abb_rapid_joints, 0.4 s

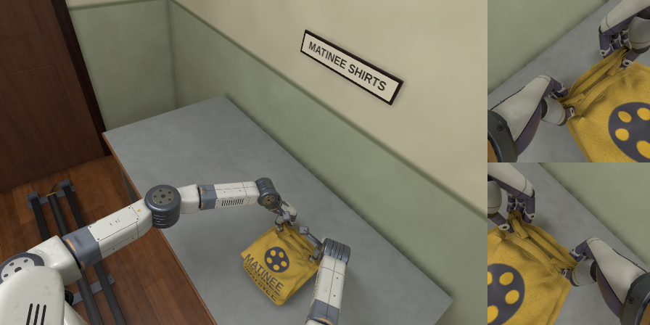R joints 85 13 -94 39 91 -53 19, 766 -98 87, -16 14 -98, 97 19 -14, 5, tips 17 38 124, 21 58 126, 4 58 125, -13 52 121, -28 54 109. L joints 85 6 -92 33 92 -53 16, 765 49 87, -17 -14 -98, -96 24 13, 6, tips 15 -40 122, 21 -60 124, 4 -62 124, -13 -58 122, -28 -60 109. Torso joints 655. Base. Camera 202 -247 1026, 51 49 -71, 74 -66 8
T_ROB_R: MoveAbsJ [85.1,12.8,-93.6,38.6,91.1,-52.9,18.7], vmax, fine, tool0;
T_ROB_R: g_MoveTo 5.1;
T_ROB_R: Set_thumb [16.8,37.8,123.9];
T_ROB_R: Set_index [21.5,58.1,125.7];
T_ROB_R: Set_middle [3.6,57.8,125.0];
T_ROB_R: Set_ring [-12.6,52.3,121.2];
T_ROB_R: Set_little [-27.9,54.1,109.4];
T_ROB_L: MoveAbsJ [84.5,6.1,-92.3,32.7,91.7,-53.2,15.9], vmax, fine, tool0;
T_ROB_L: g_MoveTo 6.0;
T_ROB_L: Set_thumb [15.3,-39.8,121.6];
T_ROB_L: Set_index [20.5,-59.8,124.3];
T_ROB_L: Set_middle [3.9,-61.8,123.9];
T_ROB_L: Set_ring [-12.7,-58.4,121.6];
T_ROB_L: Set_little [-27.9,-59.6,108.9];
Set_torso [655.1];
Set_base [0.0,0.0,0.0];

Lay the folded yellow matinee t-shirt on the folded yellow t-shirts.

T_ROB_R: MoveAbsJ [85.4,14.8,-95.3,42.9,89.7,-50.5,21.7], vmax, fine, tool0;
T_ROB_R: g_MoveTo 20.5;
T_ROB_R: Set_thumb [14.6,27.3,124.3];
T_ROB_R: Set_index [20.8,65.9,125.4];
T_ROB_R: Set_middle [4.1,65.3,125.2];
T_ROB_R: Set_ring [-12.6,65.4,121.9];
T_ROB_R: Set_little [-27.9,65.4,109.4];
T_ROB_L: MoveAbsJ [84.8,8.4,-93.6,37.9,89.6,-51.4,19.6], vmax, fine, tool0;
T_ROB_L: g_MoveTo 15.8;
T_ROB_L: Set_thumb [15.4,-30.3,123.6];
T_ROB_L: Set_index [20.6,-64.5,124.7];
T_ROB_L: Set_middle [3.8,-65.4,125.1];
T_ROB_L: Set_ring [-12.7,-65.5,121.6];
T_ROB_L: Set_little [-27.9,-67.2,108.9];
